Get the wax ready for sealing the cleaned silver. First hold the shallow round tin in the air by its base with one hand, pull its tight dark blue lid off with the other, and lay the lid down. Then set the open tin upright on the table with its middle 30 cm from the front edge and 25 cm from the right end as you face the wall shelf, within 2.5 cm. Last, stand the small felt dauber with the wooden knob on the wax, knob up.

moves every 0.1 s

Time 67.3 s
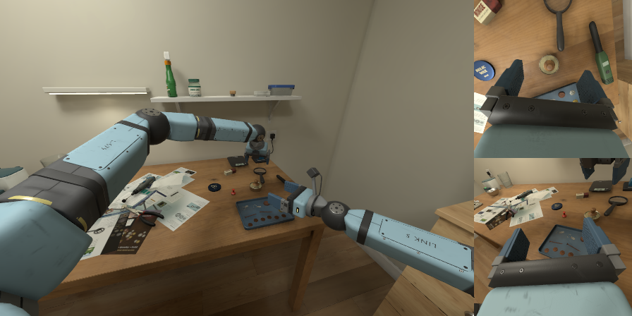C524 R536584365432509573573501568094e632570255 L528586435512590542596500472094e439526363

hold
hold
hold
hold
hold
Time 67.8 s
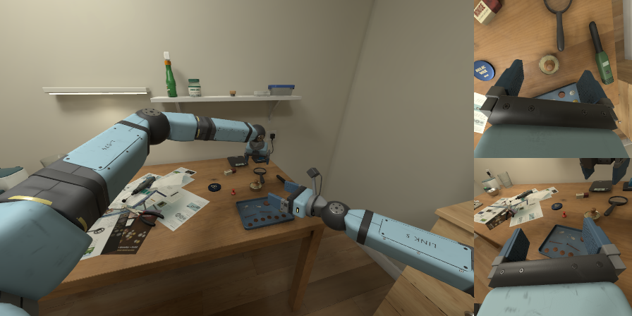C524 R536584365432509573573501568094e632570255 L528587435512590542596500472094e439526363

done
